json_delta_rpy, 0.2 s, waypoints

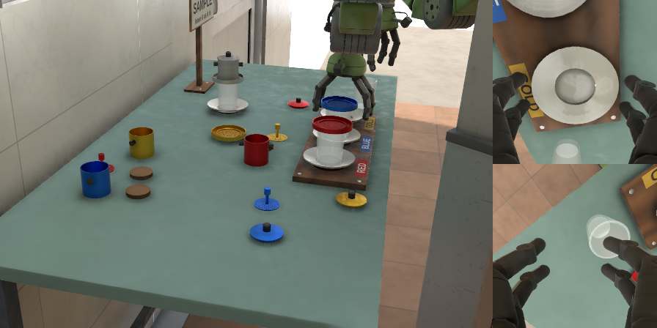R 448 -386 122, 0 0 -100, 0 100 0, 65, tips 19 -41 147, 18 41 147, -18 41 147, -18 -40 147. L 395 -187 46, 0 0 -100, 93 37 0, 113, tips 18 65 146, 18 -65 147, -18 -64 147, -18 65 147. Base. Camera -510 994 557, 66 -62 -42, -68 -74 2

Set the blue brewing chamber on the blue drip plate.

{"right": {"position": {"x": -0.1, "y": 0.1, "z": 0.1}, "thumb": {"thumb_x": 0.0, "thumb_y": 0.1, "thumb_z": 0.0}, "middle": {"middle_x": 0.0, "middle_y": -0.3, "middle_z": 0.0}, "ring": {"ring_x": 0.0, "ring_y": -0.1, "ring_z": 0.0}}, "left": {"position": {"x": 1.5, "y": 8.0, "z": 39.2}, "rotation": {"roll": -0.1, "pitch": 0.1, "yaw": -0.1}, "grip": 0.87, "thumb": {"thumb_x": 0.0, "thumb_y": -3.0, "thumb_z": 0.0}, "index": {"index_x": 0.0, "index_y": 3.0, "index_z": 0.0}, "middle": {"middle_x": 0.0, "middle_y": 3.0, "middle_z": 0.0}, "ring": {"ring_x": 0.0, "ring_y": -3.0, "ring_z": 0.0}}, "base": {"forward": 0.1, "left": 0.2, "turn_left": 0.0}}
